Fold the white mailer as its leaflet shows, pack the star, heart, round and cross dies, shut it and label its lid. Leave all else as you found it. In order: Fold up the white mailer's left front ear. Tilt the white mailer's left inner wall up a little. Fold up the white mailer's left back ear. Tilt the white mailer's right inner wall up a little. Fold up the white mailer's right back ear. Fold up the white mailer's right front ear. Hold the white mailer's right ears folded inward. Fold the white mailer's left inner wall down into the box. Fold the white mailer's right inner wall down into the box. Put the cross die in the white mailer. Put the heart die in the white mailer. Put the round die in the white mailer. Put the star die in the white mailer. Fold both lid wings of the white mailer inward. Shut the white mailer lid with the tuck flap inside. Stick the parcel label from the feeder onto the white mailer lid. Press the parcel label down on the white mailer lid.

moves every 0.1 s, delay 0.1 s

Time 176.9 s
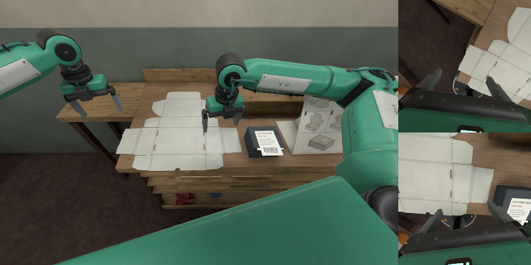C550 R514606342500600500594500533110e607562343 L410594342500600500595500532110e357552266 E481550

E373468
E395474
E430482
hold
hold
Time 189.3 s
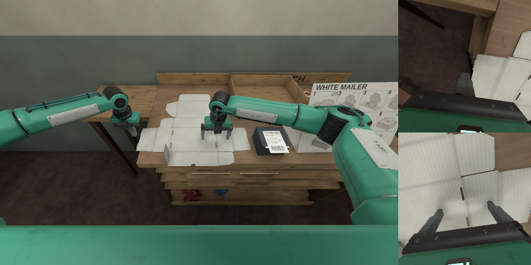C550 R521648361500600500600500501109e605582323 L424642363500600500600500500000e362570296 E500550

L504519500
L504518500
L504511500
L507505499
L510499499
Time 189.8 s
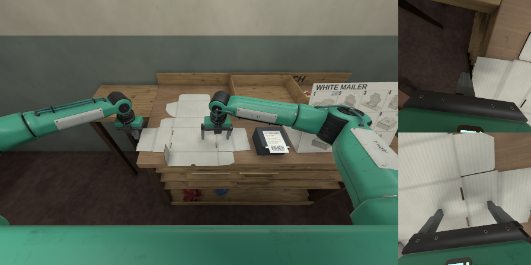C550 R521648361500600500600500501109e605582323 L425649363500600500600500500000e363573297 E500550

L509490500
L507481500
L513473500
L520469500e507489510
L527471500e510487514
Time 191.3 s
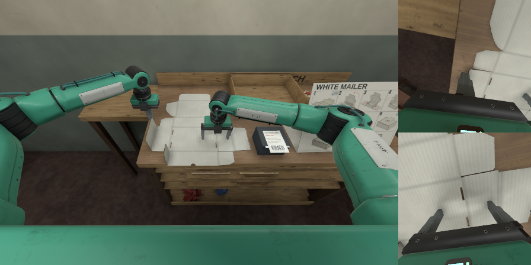C550 R520647361500600500600500501109e605582323 L444633382500600499600500500000e381569314 E500550

L502512505
hold
hold
L500507500
L501514500
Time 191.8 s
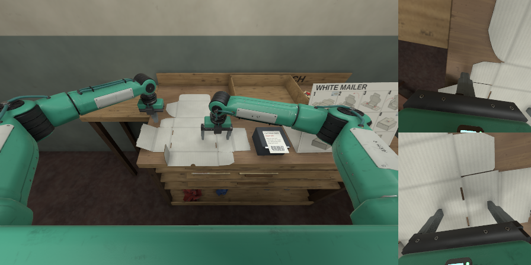C550 R520648361500600500600500501109e605582323 L446642386500600500600500500000e385573316 E500550

L502515499
L503510500
L505505500
L509502500
L510495500500500500500
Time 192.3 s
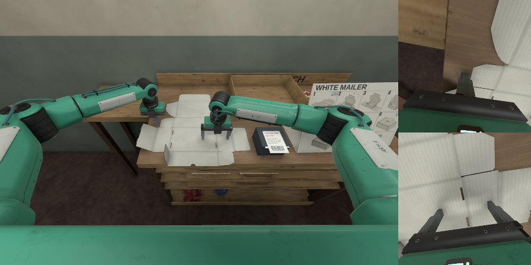C550 R521648361500600500600500501109e605583323 L447647386500600500600500501000e386575317 E500550

L509487499
L510478499
L514476499
L520477499e510490508
L524481499e512490509
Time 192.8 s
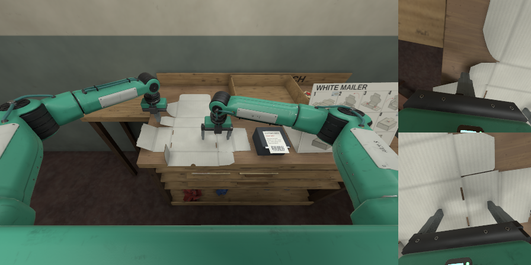C550 R521648361500600500600500501110e606583323 L450640386499600500600501501000e388573318 E500550

L529488498
L534495498
L540503499
L540503500
L537510499
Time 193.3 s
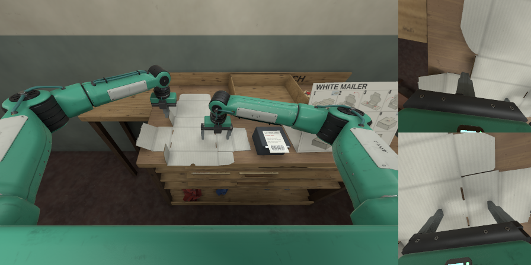C550 R520647361500600500600500501110e605582323 L464634386499600500600501501000e396570323 E500550

L532518499
L525525499
L518525500e520511505
L510517500
L502503499
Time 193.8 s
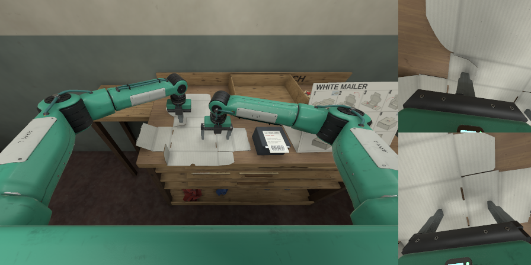C551 R520647361500600500600500501110e605582323 L479644386500600500600500501000e408575327 E500550

L490489499
L477476498499500500520
L460474492500500500500
R502505499500499500460 L453484481
R515495504500499500460 L462495463e455495478
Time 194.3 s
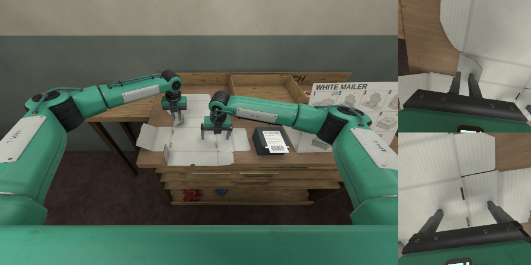C551 R520647361500600500600500501110e605582323 L471637385499600500600501500020e400572325 E500550

R531485510500499500460 L481503448500500500540e463499479
R547483516500499500460 L510513447500500500540e484507489
R556490518500499500460 L531520456499500500540e507513502
R560497521500500500460 L528515475499500500540
R560499521 L512506491499500500530
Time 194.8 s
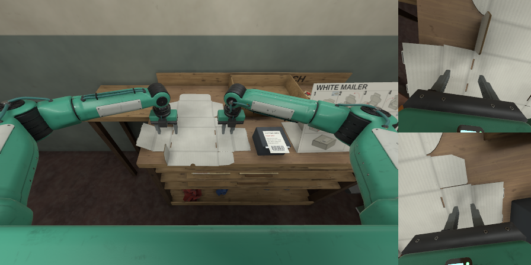C551 R538643367500600500600500502021e617578317 L467641362500600500600500500080e386573317 E500550

R558498520 L501500499500500500500
R554497519
R534498511 L499499499
R512499503501500500500
hold
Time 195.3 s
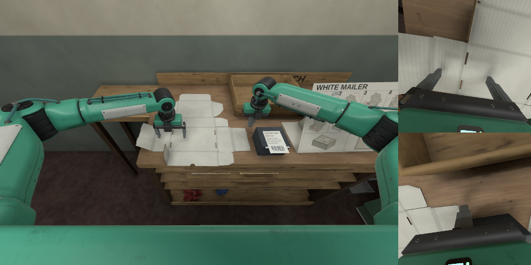C551 R565642377500600500600500502000e629575309 L469643360500600500600500500110e387574317 E500550

hold
R499500499
hold
R499500499 L499499499
hold
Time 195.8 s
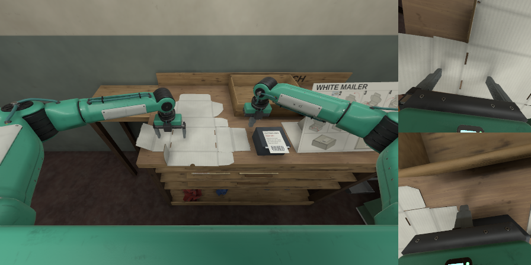C551 R566643377500600500600500502000e629575309 L469643360500600500600500500110e387574317 E500550

hold
hold
L499506500
R499501498 L499513501500501500500
R498508498 L499516501
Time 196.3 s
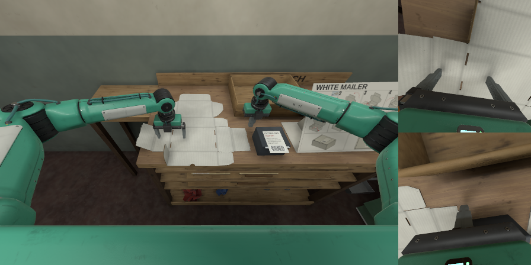C551 R565643377500600500600500502000e629575309 L469645361500600500600500500110e387575317 E500550

R498514497499501500500 L499514500
R498515498 L499512499
R497511500
R493506501
R490500501
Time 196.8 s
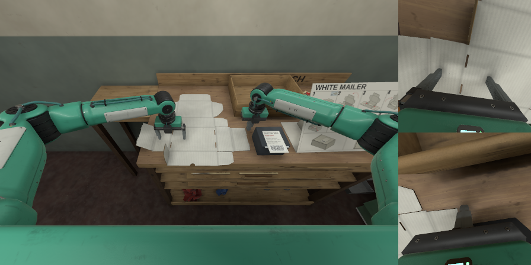C550 R564649377500600499600500501000e627578310 L469647362500600500600500500109e388577318 E500550

R490492500
R492483500
R488473500
R481468500
R472470500
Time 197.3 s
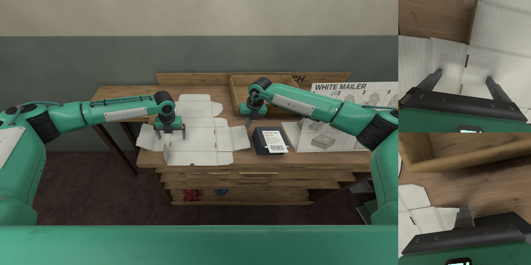C550 R560641377501600499600499501000e625576312 L468646362500600500600500500109e387577318 E500550

R467477500
R464486500
R468493501
R484497508
R499503516
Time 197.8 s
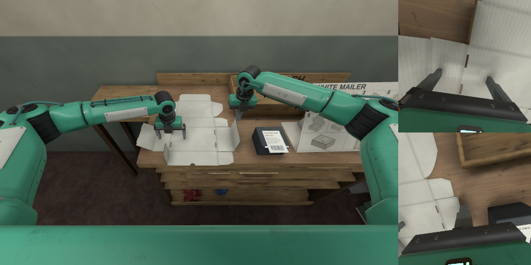C550 R546630378500600499600500501000e619572319 L469646362500600501600500500109e388577319 E500550

R498524523
R489541524
R489532515
hold
R500500501
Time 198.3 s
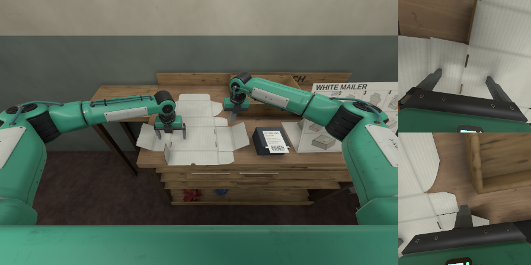C550 R543643386500600499600500501000e610577322 L469646362500600500600500501109e388576318 E500550

hold
R500501500
R499508503501500500500
R498515505
R497515503
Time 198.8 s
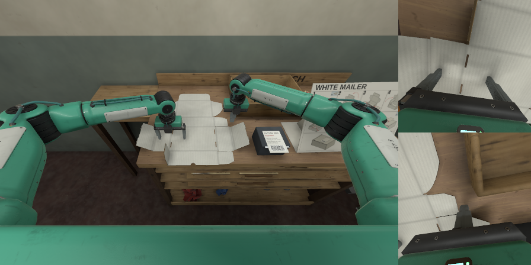C550 R543645388500600500600500501000e610578322 L469646362500600501600500501109e388577318 E500550

R497511501500499500500
R495505500
R492500500
R491493500
R493484500
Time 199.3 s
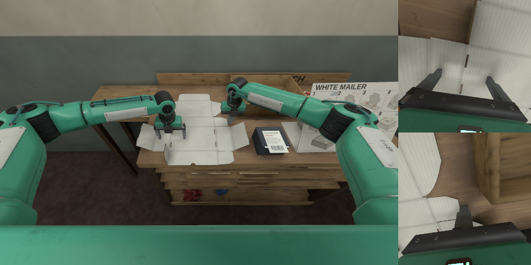C550 R541648388500600500600500502000e607580323 L469646362500600501600500501109e388576318 E500550

R492478500
R488477500
R482478500
R477481500
R473488500
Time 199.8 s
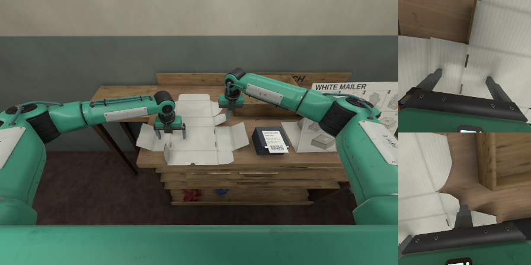C550 R536637388501600500600499502000e605576325 L469646362500600501600500501109e387577318 E500550

R468495500
R463502500
R461503499
R463511499
R467519499
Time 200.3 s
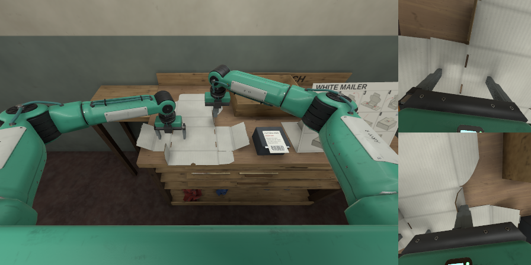C550 R519636388500600500600500502000e594575329 L469646362500600500600500501109e388576318 E500550

R475525500
R482526500
R491517500
R499503500
R510487500
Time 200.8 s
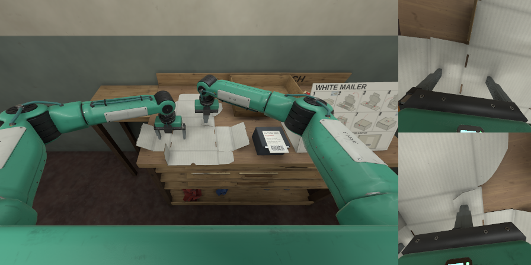C550 R509646388500600500600500502000e583580331 L469646362500600501600500501109e388577318 E500550

R524474499
R543474497
R555485491
R555495477
R545501462
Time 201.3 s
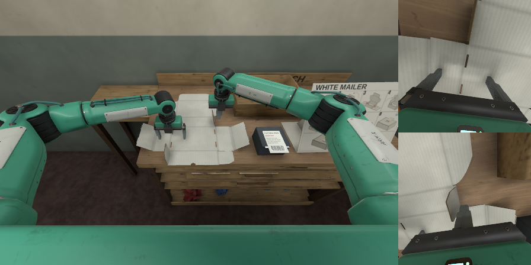C550 R528637385500600501600500502000e598575327 L469646362500600500600500501109e388576318 E500550

R531505449
R519507442
R511509438
R509509437
R508509437
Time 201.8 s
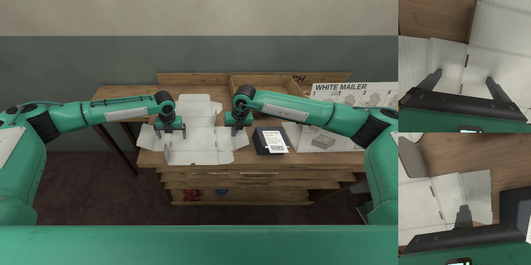C550 R541640357500600501600500502000e622577314 L469646362500600501600500501109e388577318 E500550

R508507442e522502480
R505505462e513500488
hold
hold
hold
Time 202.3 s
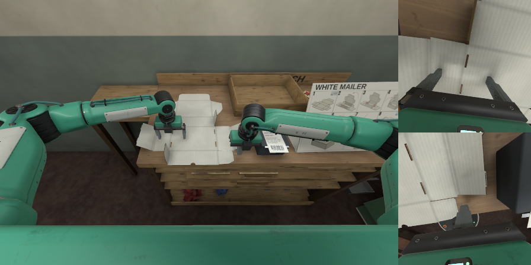C550 R545642337500600501600500502000e632578306 L469646362500600501600500501109e388577318 E500550

R499500500
hold
hold
R499500501
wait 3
R498508500500500499500
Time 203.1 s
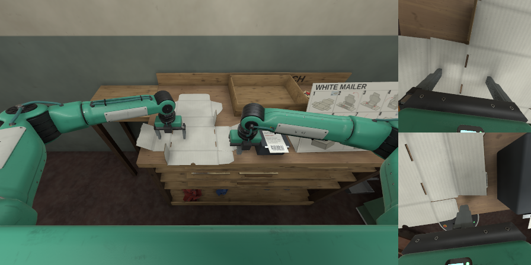C550 R544642337500600500600500502000e632578306 L469646362500600500600500501109e388576318 E500550

R496516500
R496516500
R497511500
R495506500
R492500500
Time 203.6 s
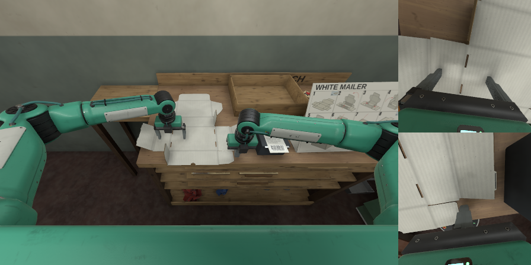C550 R543648337501600500600499502000e630581307 L469646362500600500600500501109e388576318 E500550

R491493500
R493484500
R491478500
R487477500
R481478500
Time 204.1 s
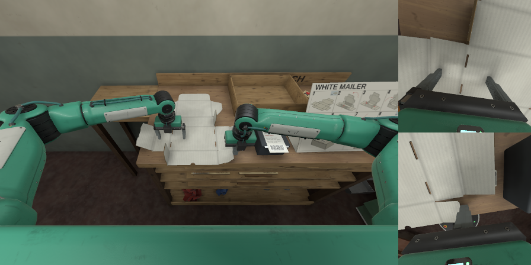C550 R540642337501600500600499502000e628579310 L468646362500600500600500501109e387576318 E500550

R477481500
R472488500
R468496500
R464501500
R462502500
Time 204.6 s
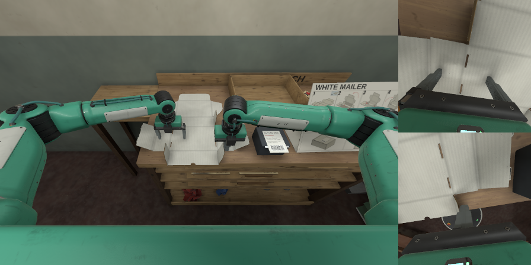C550 R528635337501600500600499502000e620577316 L469646362500600500600500500109e388576318 E500550

R463511499
R467520499
R474525499
R482525500
R490517500
